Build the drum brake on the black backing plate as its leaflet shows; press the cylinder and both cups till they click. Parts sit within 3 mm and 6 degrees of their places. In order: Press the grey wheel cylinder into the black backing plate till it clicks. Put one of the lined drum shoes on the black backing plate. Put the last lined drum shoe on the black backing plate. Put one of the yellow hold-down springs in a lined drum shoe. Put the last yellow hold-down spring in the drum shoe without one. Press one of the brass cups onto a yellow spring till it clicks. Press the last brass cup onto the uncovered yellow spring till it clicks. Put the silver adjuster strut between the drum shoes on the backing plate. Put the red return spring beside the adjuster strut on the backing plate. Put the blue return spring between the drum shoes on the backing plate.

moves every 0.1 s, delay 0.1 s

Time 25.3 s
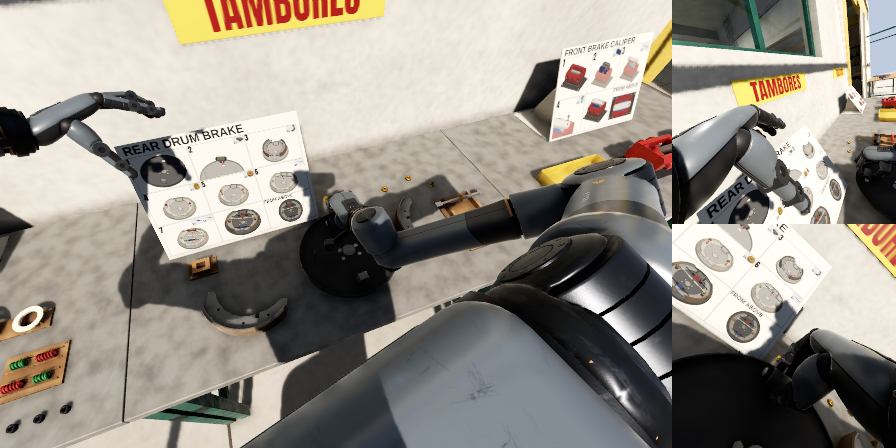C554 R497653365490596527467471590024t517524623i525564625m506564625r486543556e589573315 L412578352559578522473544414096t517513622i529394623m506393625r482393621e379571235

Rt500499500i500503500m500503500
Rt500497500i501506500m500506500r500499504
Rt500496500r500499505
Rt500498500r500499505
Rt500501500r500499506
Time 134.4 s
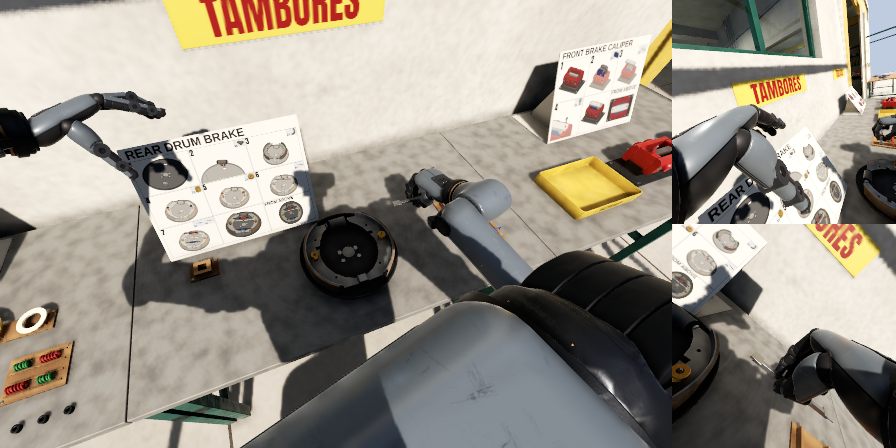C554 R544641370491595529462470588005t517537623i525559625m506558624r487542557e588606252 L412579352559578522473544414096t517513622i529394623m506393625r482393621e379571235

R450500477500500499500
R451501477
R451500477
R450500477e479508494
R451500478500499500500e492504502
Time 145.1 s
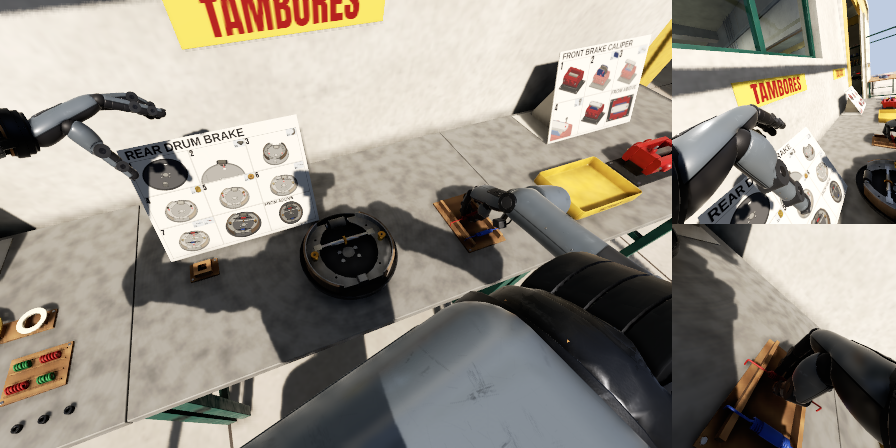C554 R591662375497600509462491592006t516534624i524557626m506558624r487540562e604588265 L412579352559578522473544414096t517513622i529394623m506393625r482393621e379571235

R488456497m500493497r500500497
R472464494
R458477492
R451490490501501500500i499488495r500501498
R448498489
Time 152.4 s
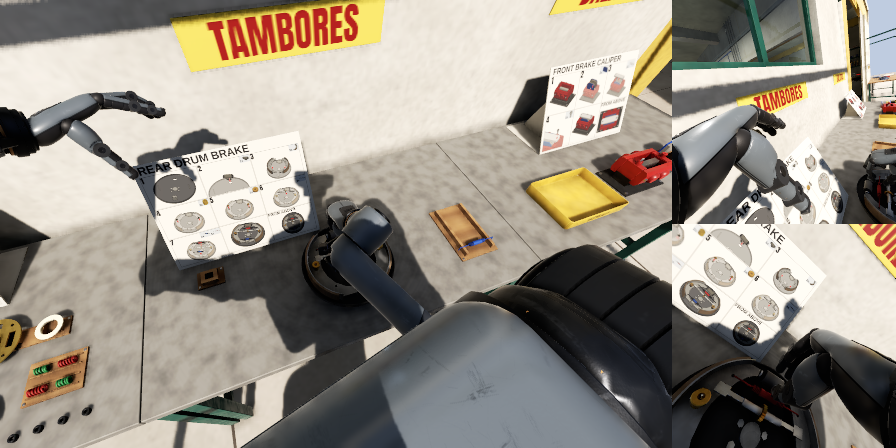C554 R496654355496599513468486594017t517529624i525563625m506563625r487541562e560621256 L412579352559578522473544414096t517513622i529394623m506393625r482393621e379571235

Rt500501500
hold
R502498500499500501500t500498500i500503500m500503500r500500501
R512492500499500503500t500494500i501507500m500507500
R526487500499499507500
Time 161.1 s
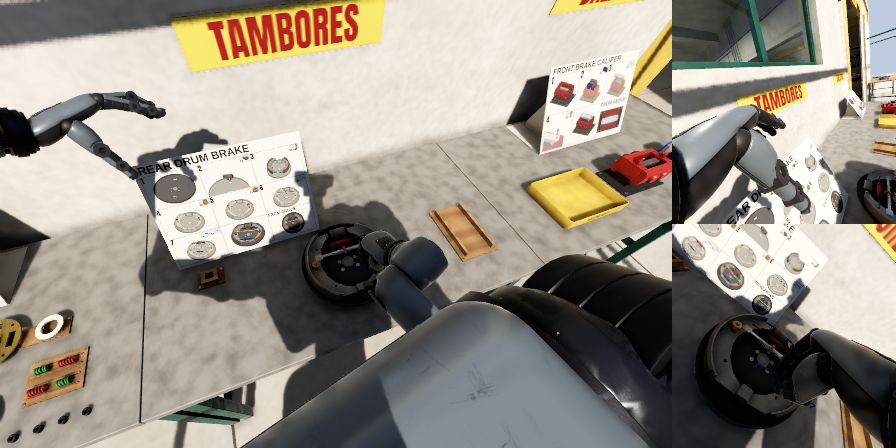C554 R514654330499600503462497592007t517536623i525559624m506559624r486542557e572609232 L412579352559578522473544414096t517513622i529394623m506393625r482393621e379571235

R484519494e499503505
R495520498e502501504
R500514500e502500502
R501506500e501500500
hold
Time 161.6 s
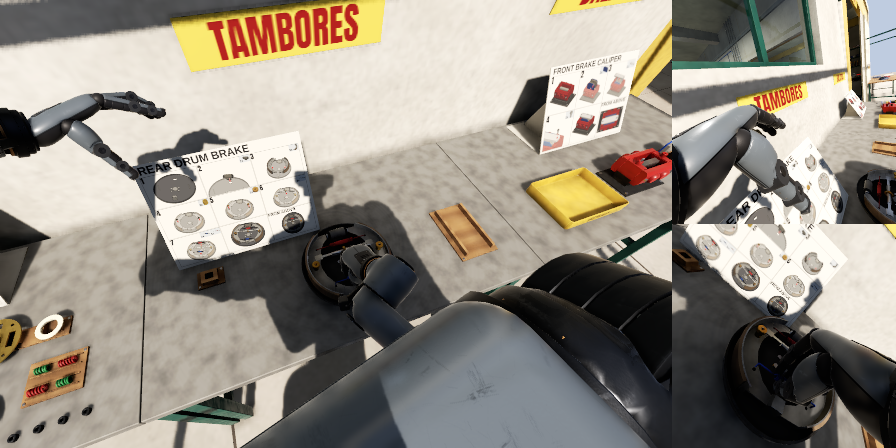C554 R505662327499600503461497592007t517536623i525559624m506559624r486542557e571611234 L412579352559578522473544414096t517513622i529394623m506393625r482393621e379571235

hold
R500500500
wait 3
R500501500
R501503501
R501505502499499500500
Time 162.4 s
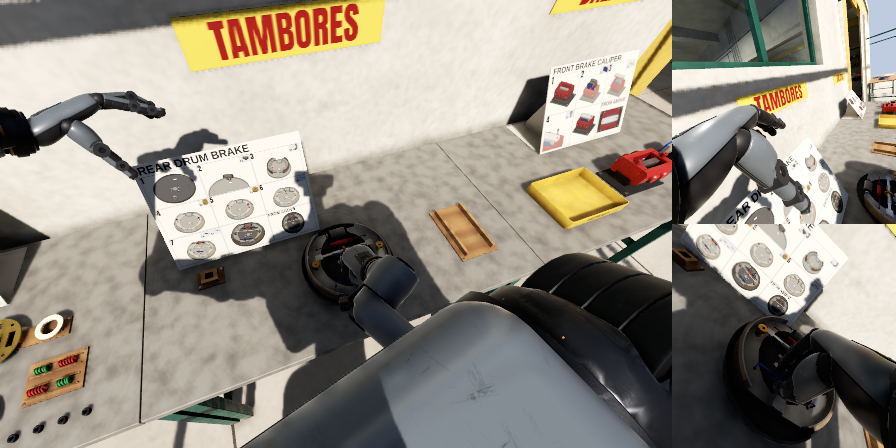C554 R505663327499600503461497592007t517536623i525559624m506559624r486542557e571611234 L412579352559578522473544414096t517513622i529394623m506393625r482393621e379571235

R500505501
R501505500
R501504500
hold
hold
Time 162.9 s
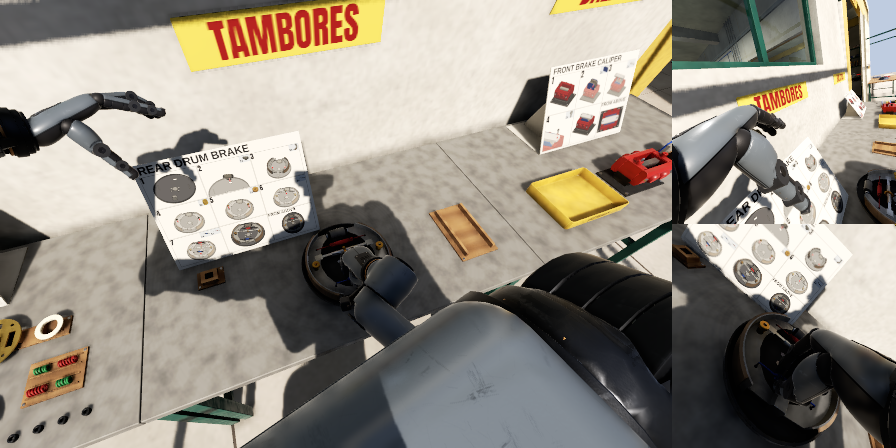C554 R505665327499600502460498592006t517537623i525560624m506559624r486542557e572611235 L412579352559578522473544414096t517513622i529394623m506393625r482393621e379571235

hold
hold
Rt501508497i500495498m500496498
Rt500501500i500499500m500499500
Rt500499500i500501500m500501500
Rt500498500i500501500m500501500
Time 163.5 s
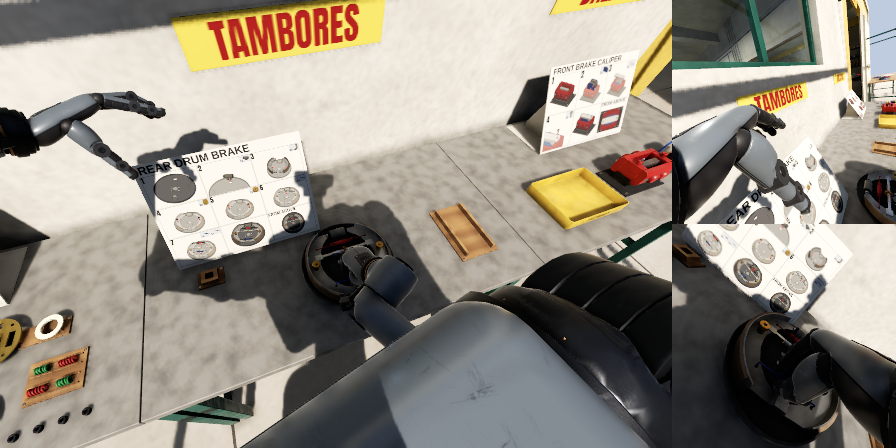C554 R506665327499600502461498592008t517537623i525561625m506560625r486542557e572611235 L412579352559578522473544414096t517513622i529394623m506393625r482393621e379571235

R501502499t500497500i500501499m500501499
Rm500501499
Rt499496501
Rt499495501
Rt499494501
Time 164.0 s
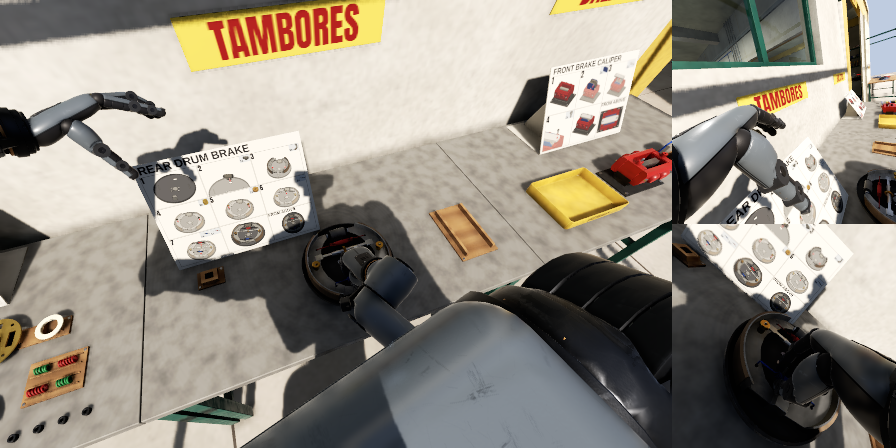C554 R506666327499600502461498592010t518537622i525564624m506563624r486542557e572611235 L412579352559578522473544414096t517513622i529394623m506393625r482393621e379571235

hold
Rt498493501
Rt498493502
Rt498492502i500499500
R500500499t499494501i500501500r500498510
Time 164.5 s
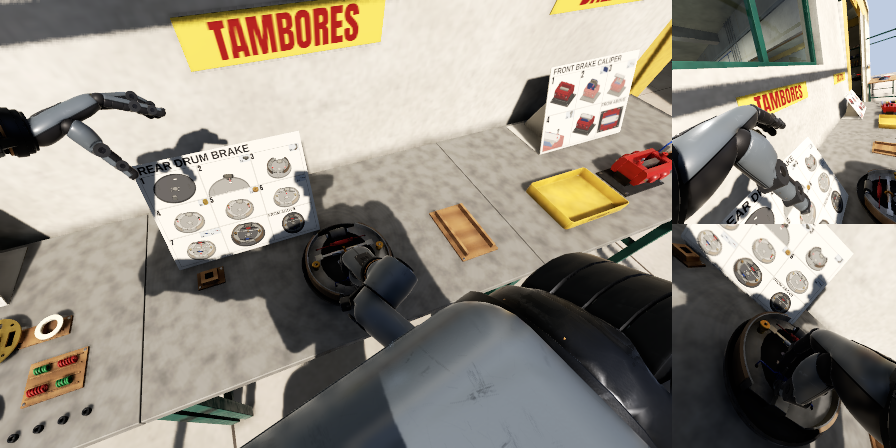C554 R506666327499600502461498592010t518536622i525563624m506563624r486542557e572611235 L412579352559578522473544414096t517513622i529394623m506393625r482393621e379571235

R499500498t499500500i500499500m500498499r500498509
R499500497t499494502m500500501r500498507
R499499496t499493502r500500503
R499498496t499491502
R499498496t499489503
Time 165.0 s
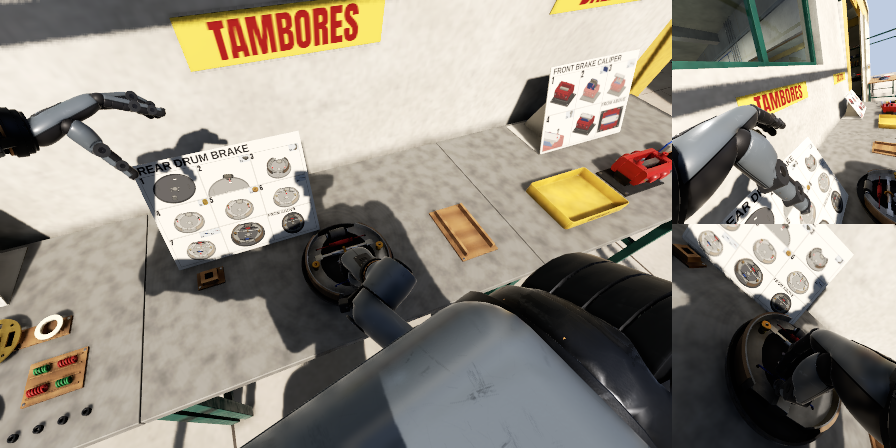C554 R505666327499600502460497592009t517537622i525562624m506563625r487540566e571611234 L412579352559578522473544414096t517513622i529394623m506393625r482393621e379571235

R500496496t499489502m500500499
R501494498t498492501
R501489499
R500483500t499499500
R499479500t500504499
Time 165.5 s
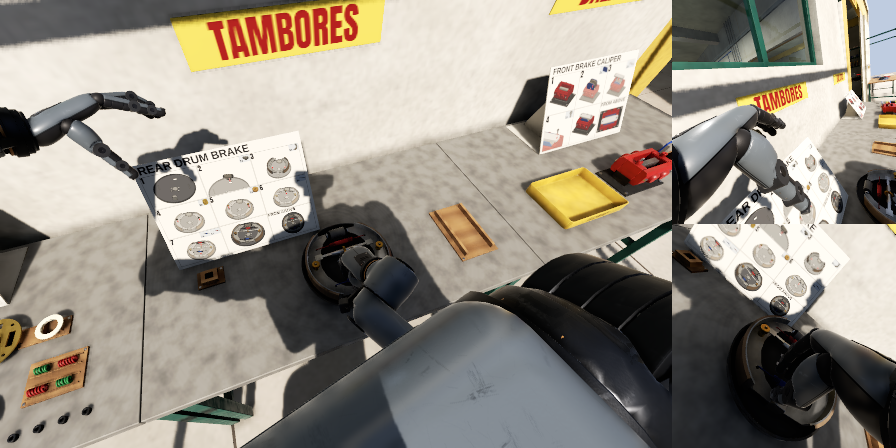C554 R505662326499600502461498592021t516525624i525562624m506563624r487540567e571610234 L412578352559578522473544414096t517513622i529394623m506393625r482393621e379571235

R499478500t501506499
R500483500
R500491500
R500497500
hold
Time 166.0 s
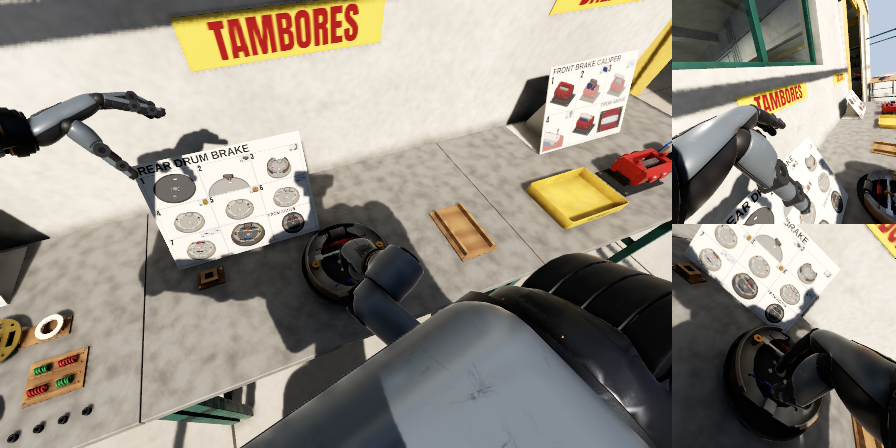C554 R505654326499600502461498592015t517531624i525562624m506563624r487540567e572610234 L412578352559578522473544414096t517513622i529394623m506393625r482393621e379571235

R500499501
hold
hold
hold
R510492504500500502500
R521486510500501504500
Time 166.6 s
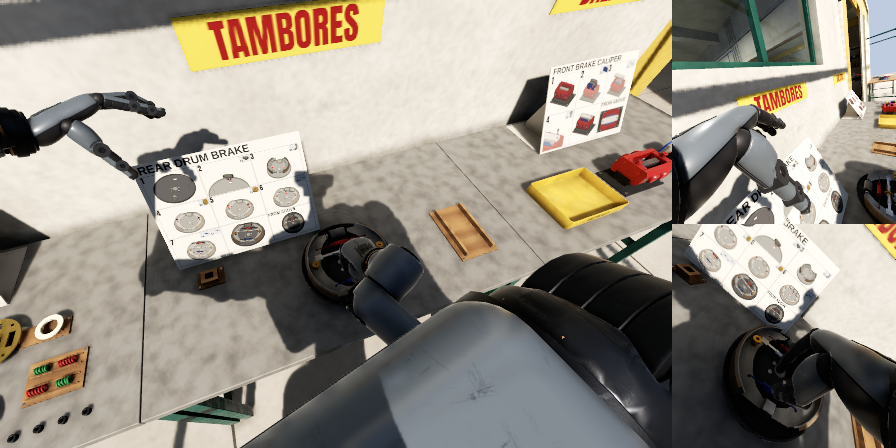C554 R505653326499600502461498592015t517531624i525562624m506563624r487540567e572610234 L412579352559578522473544414096t517513622i529394623m506393625r482393621e379571235

R533489516499502507500
R543495521499502510500
R547497523500503511500
R548497524500503511500
R547497523500503511500
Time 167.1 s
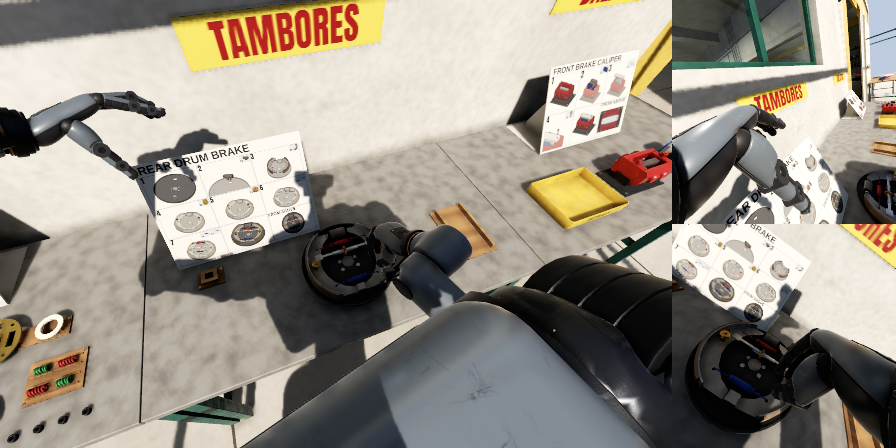C554 R523649335485599501464493593015t517531624i525562624m506563624r487540567e584603235 L412579352559578522473544414096t517513622i529394623m506393625r482393621e379571235

R546497523500503510500
R547498523500503510500
R546498523500503511500
R545498523499503511500
R544498522499503510500
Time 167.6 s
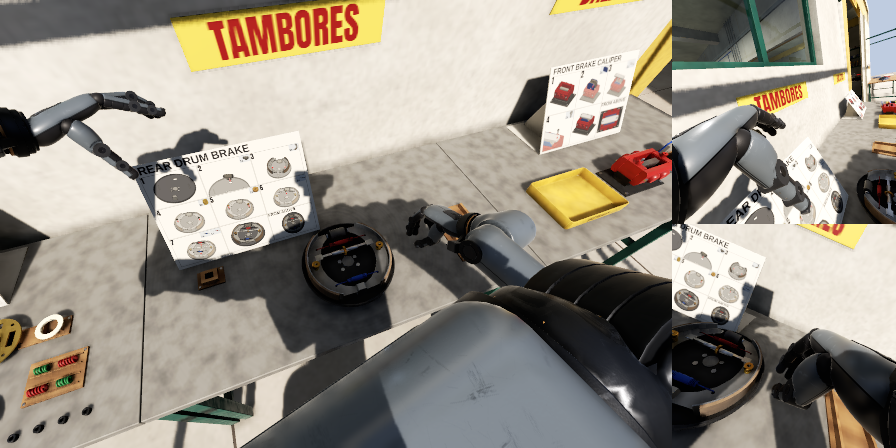C554 R547648347466594502471487595015t517531624i525562624m506563624r487540567e599590241 L412579352559578522473544414096t517513622i529394623m506393625r482393621e379571235

R540498520500503509500
R534498517500502508500
R527498513499502507500
R520499510499501505500
R512500506500501503500
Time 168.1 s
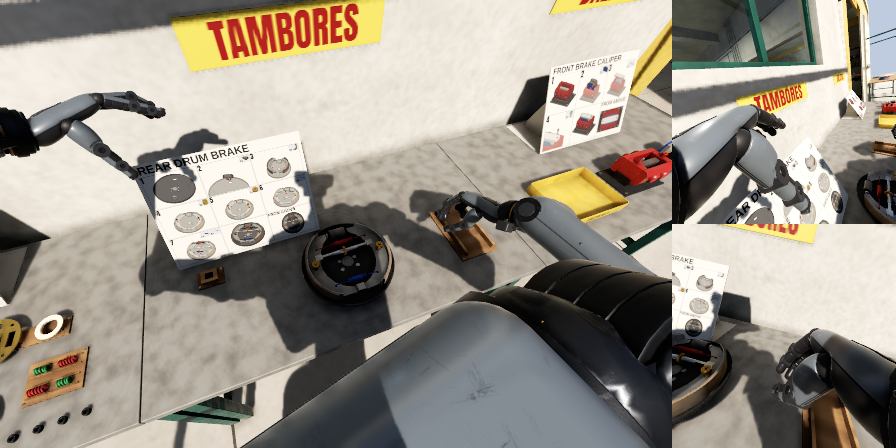C554 R567647358451587503478484596015t517531624i525562624m506563624r487540567e605583249 L412579352559578522473544414096t517513622i529394623m506393625r482393621e379571235

R505500502
hold
hold
hold
R500500500
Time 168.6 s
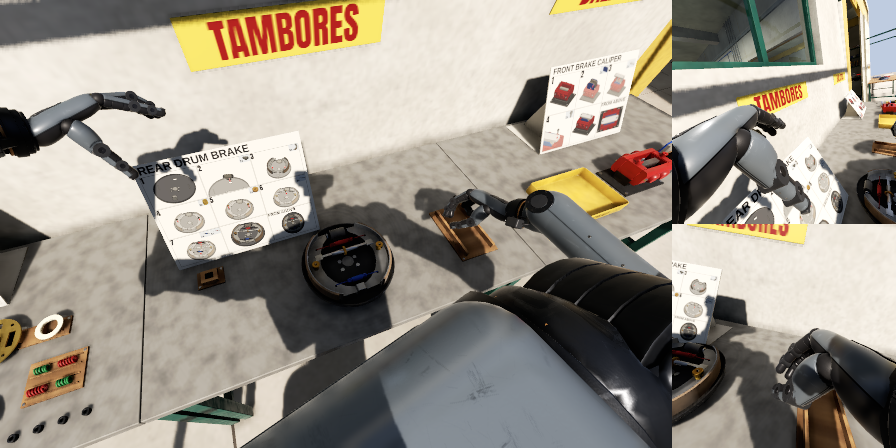C554 R570647359449586503479484596015t517531624i525562624m506563624r487540567e605585250 L412579352559578522473544414096t517513622i529394623m506393625r482393621e379571235

hold
hold
hold
hold
hold
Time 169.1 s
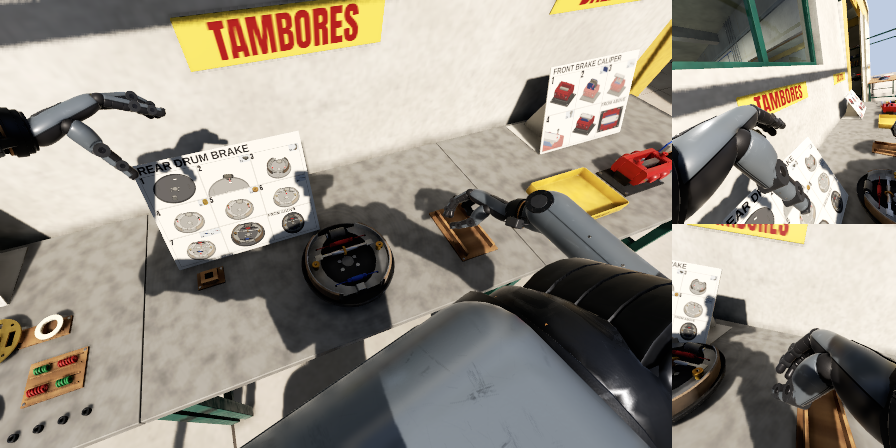C554 R570647359449586503479484596015t517531624i525562624m506563624r487540567e605585250 L412579352559578522473544414096t517513622i529394623m506393625r482393621e379571235

hold
hold
hold
hold
hold
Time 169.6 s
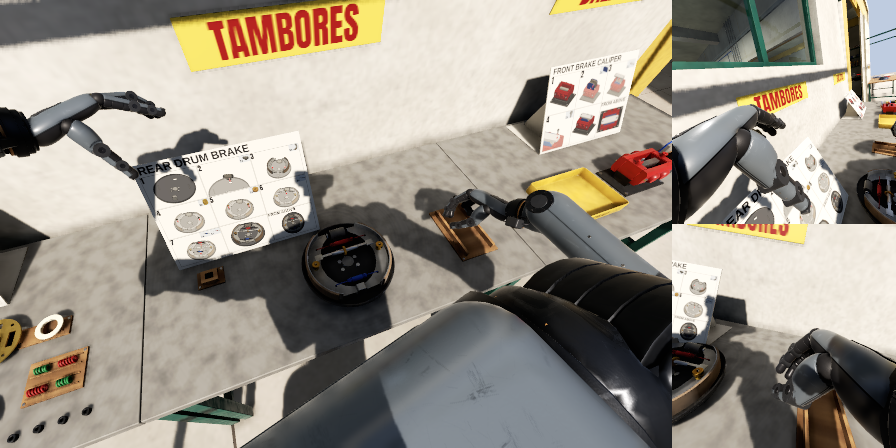C554 R570647359449586503479484596015t517531624i525562624m506563624r487540567e605585250 L412579352559578522473544414096t517513622i529394623m506393625r482393621e379571235

done
